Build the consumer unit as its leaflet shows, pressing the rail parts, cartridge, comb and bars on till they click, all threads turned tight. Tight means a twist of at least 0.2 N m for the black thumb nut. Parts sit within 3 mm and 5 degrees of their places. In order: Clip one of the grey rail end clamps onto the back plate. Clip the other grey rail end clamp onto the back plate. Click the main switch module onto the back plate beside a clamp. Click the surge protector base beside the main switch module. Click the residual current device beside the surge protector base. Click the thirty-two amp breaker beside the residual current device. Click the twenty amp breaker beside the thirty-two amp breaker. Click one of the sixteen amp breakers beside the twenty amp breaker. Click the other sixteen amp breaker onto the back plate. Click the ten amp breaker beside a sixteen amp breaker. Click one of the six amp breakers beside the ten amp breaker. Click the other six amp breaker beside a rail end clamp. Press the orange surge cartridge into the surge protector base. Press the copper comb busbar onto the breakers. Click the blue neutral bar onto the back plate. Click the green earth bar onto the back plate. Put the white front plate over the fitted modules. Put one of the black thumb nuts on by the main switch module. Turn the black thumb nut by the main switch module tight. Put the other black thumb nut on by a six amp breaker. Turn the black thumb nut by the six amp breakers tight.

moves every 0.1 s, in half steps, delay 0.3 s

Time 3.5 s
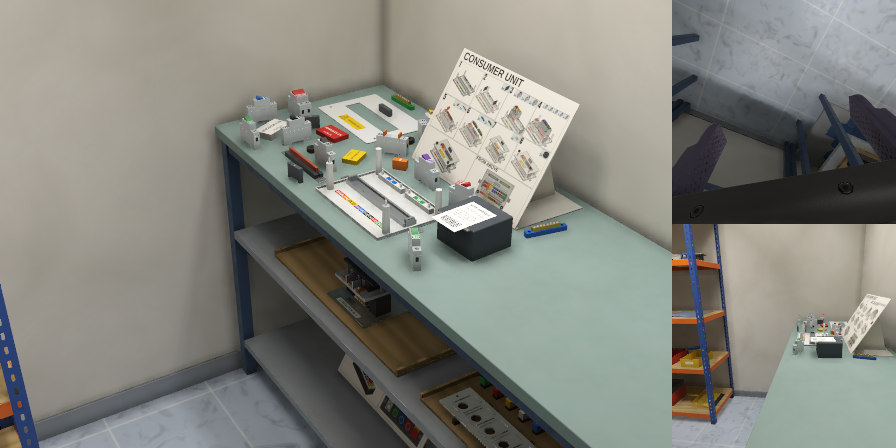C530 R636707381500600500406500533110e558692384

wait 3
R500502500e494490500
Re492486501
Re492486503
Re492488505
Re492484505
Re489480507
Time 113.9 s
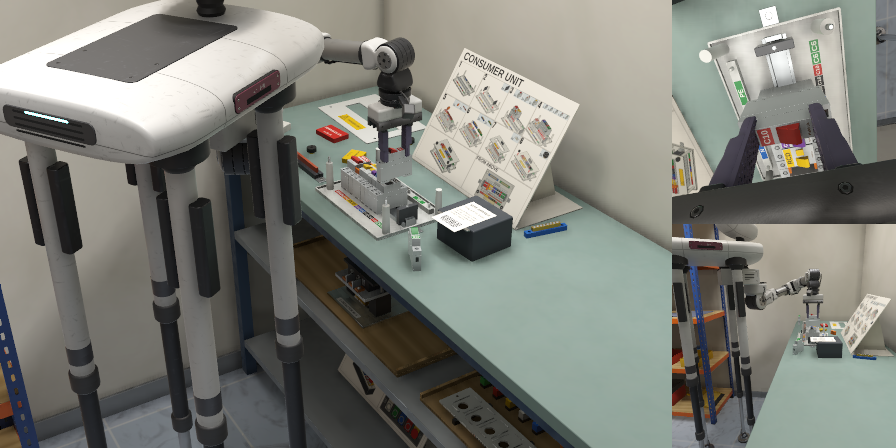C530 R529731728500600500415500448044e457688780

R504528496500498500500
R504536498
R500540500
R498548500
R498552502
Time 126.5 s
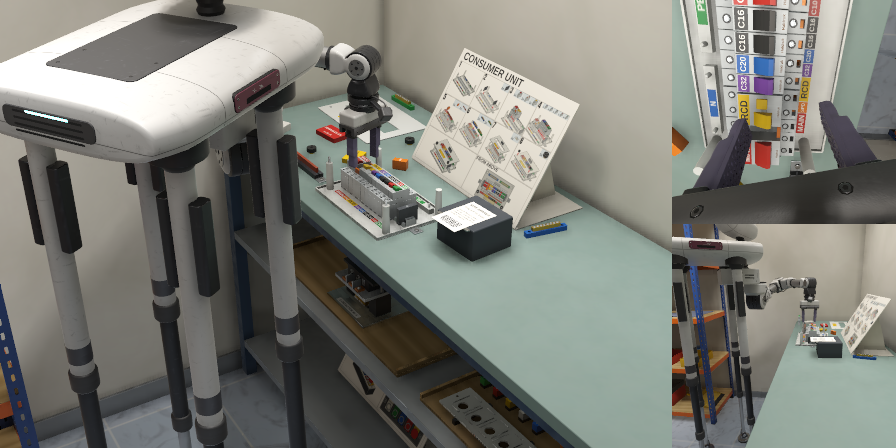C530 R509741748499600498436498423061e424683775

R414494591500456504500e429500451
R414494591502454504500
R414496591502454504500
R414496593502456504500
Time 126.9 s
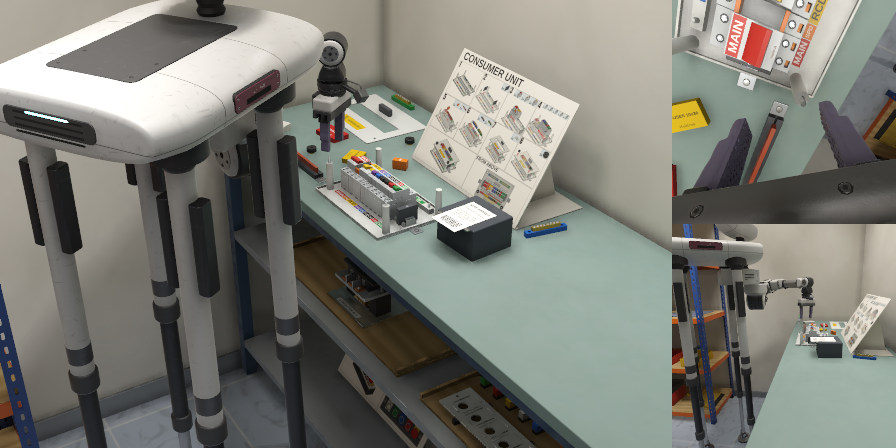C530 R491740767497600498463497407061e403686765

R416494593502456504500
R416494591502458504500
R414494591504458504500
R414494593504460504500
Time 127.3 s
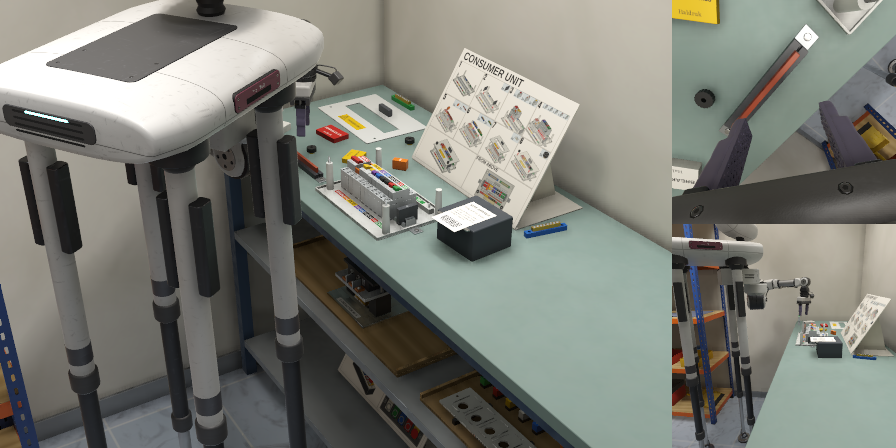C530 R472739787496600497496496400061e391686756

R414496593502462504500
R416498591502464504500
R422504581504470504500
R437510568504478502500
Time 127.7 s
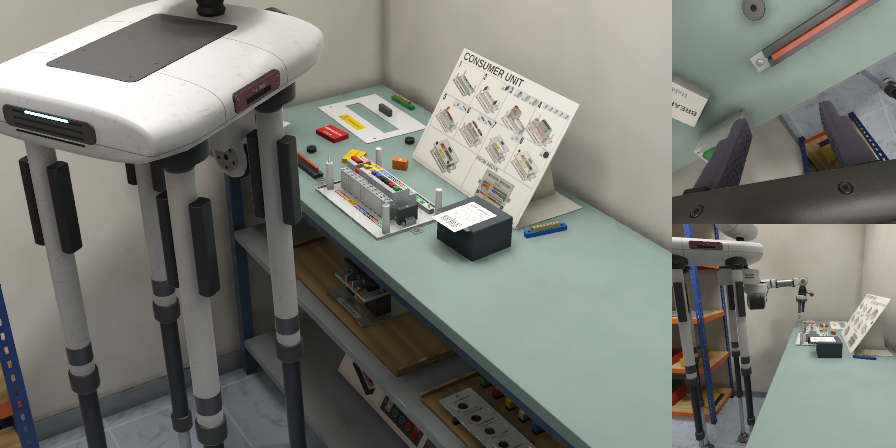C530 R454738806494600496527498404061e388685752

R463524544502486502500
R487534519
R500530504
R502518500
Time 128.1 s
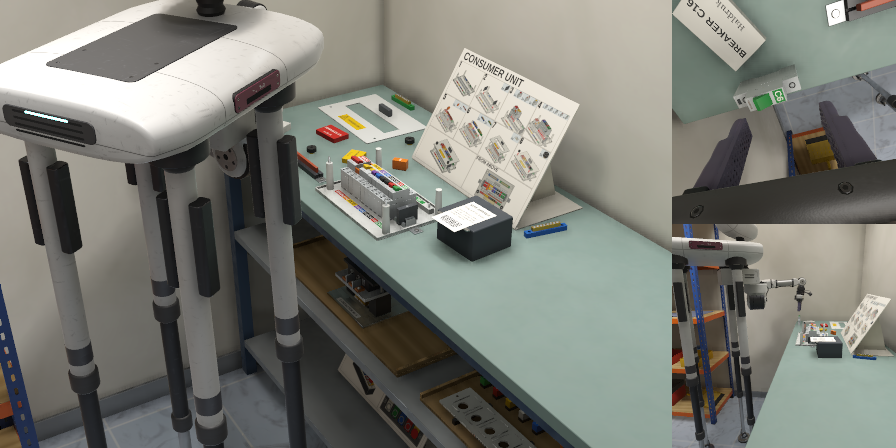C530 R437739823493600495548499412061e389685753

R502508500
hold
hold
hold
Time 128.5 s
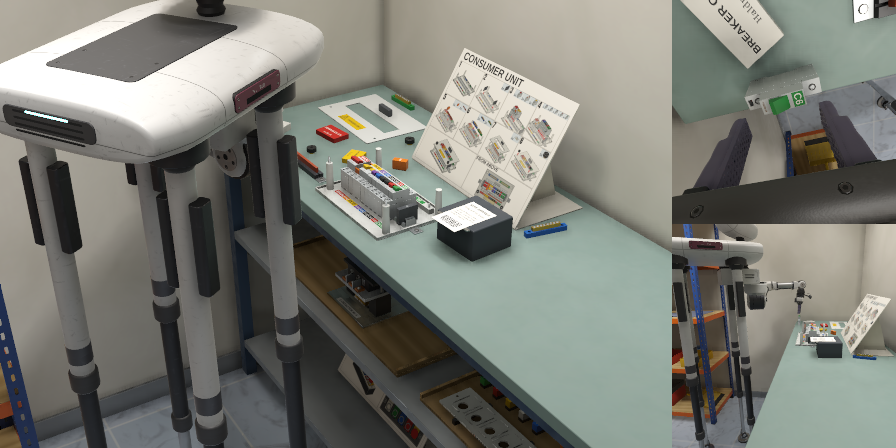C530 R436744825492600495550500414061e389688754

R500520498500494500500
R498540498500490500500
R498546498500492500500
R500540500500498500474
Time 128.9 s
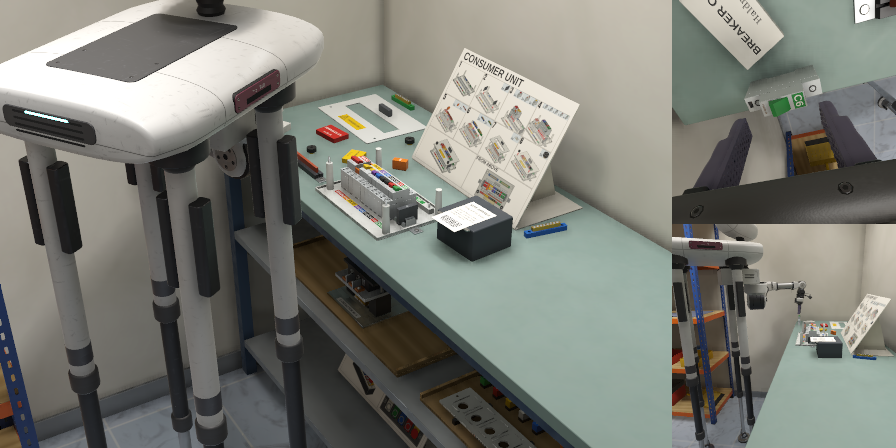C530 R436745825492600496551500414061e389688754

R500526500500500500500
R500514500
hold
R500502500
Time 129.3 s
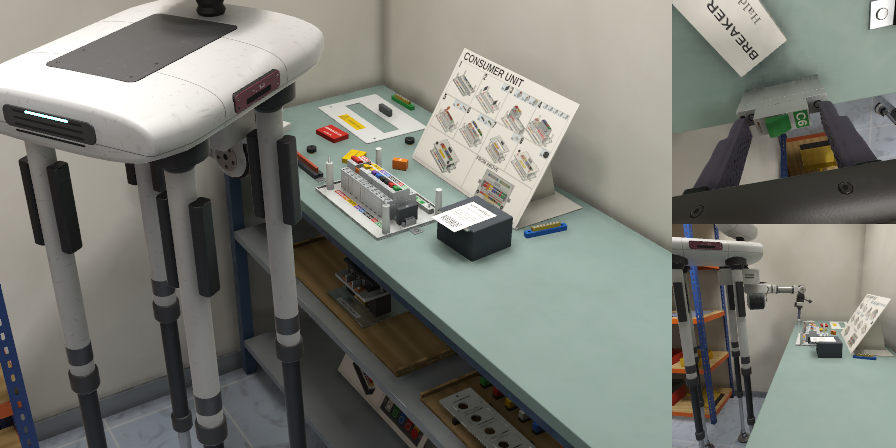C530 R436754825493600495554500416061e388692754

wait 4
R500480500
R502458496500498500500
R513442479500492500500
R529442454500486500500
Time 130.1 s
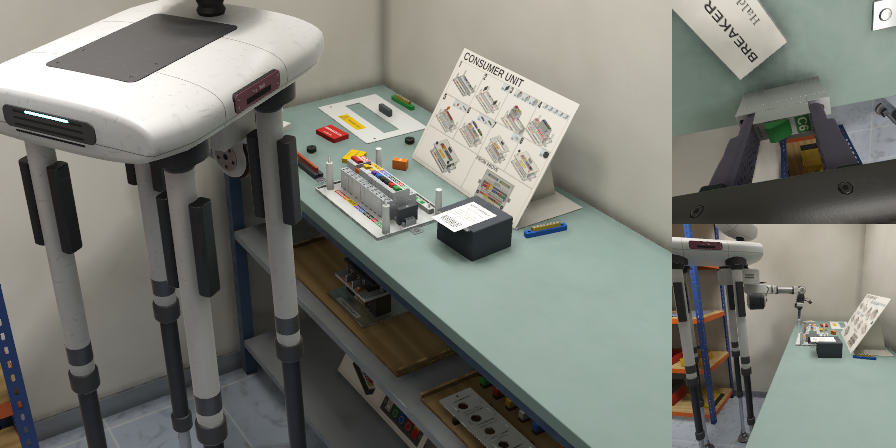C530 R436755825493600495554500416044e388693754

R545446429502478498500
R558454410500472498500
R563458400500466498500e488472473
R565460398500464498500
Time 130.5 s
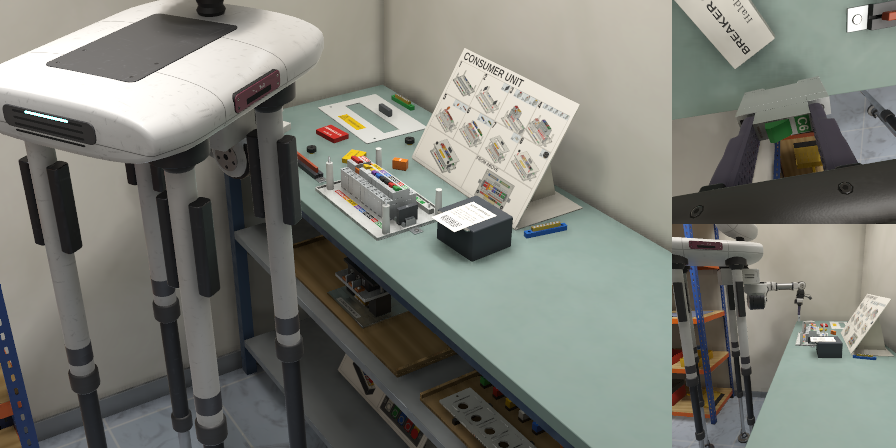C530 R439744820493600495559500419044e388687752

R565462396500462498500
R565464398498462500500
R567466400498460500500
R571468400498460498500e510476501
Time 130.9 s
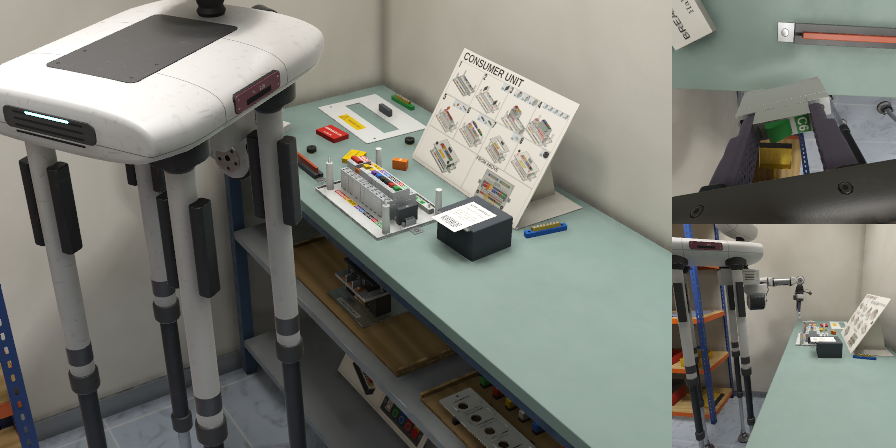C530 R451735801495600496576501435044e385681746

R575472403500458498500e515492515
R578476405500458498500e526504534
R584480407498458498500e539502545
R588482412498458498500e555496554
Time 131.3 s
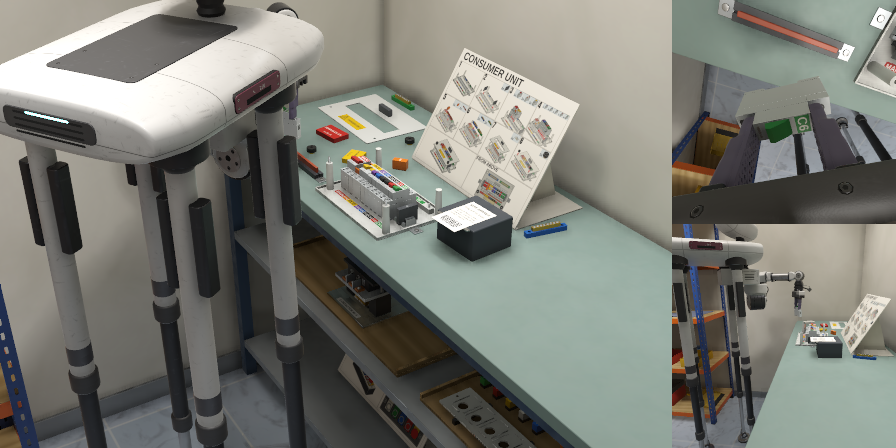C530 R465728779497600495591501459044e386672743

R592488416498458498500e568494561
R598492418498458498500e583500572
R599496420496460498500e601506575
R601498424496460500500e614504572
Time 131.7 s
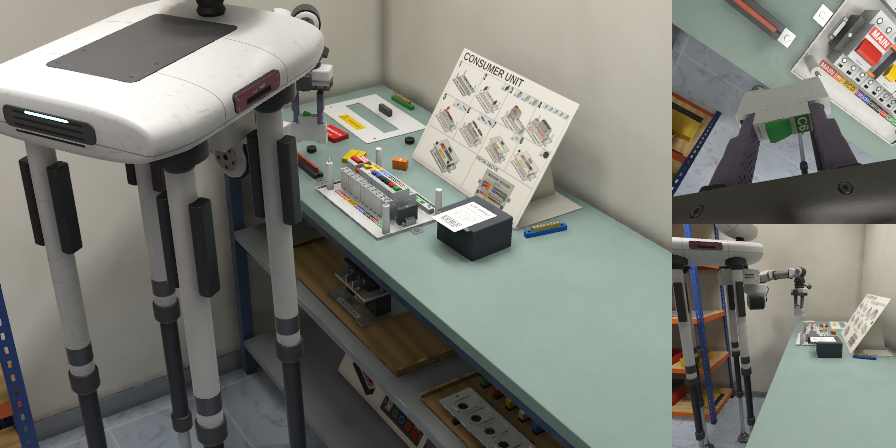C530 R482723760499600494599500489044e394672752

R603498425498462500500e628506567
R603498425498462498500e637508555
R601502424498464498500e632490535
R599504428498466498500e631484519
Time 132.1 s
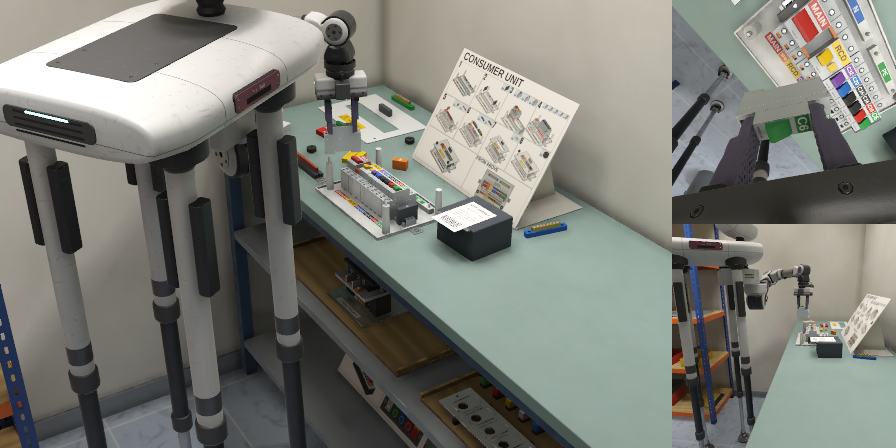C530 R502722744501600493598500518044e414672766

R589508434498472498500e622494510
R574516447498478498500e598496502
R544528469
R517534491500494500500
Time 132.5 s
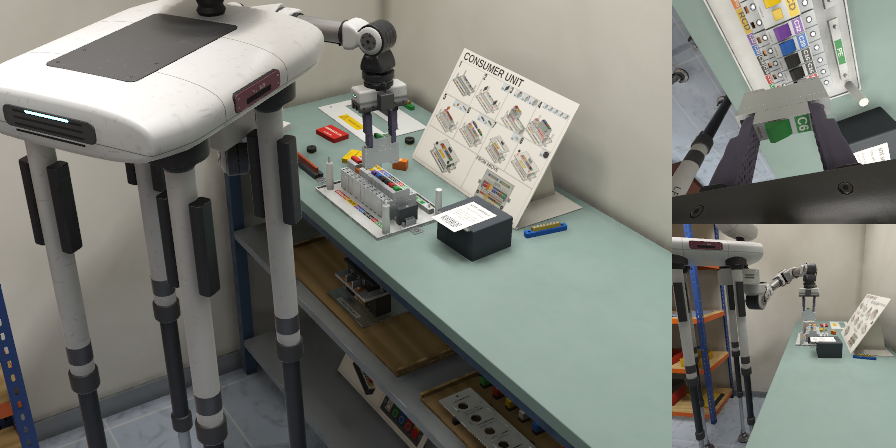C530 R524723728503600493590500543044e443670774

R502530500
R500518502
hold
R498502500
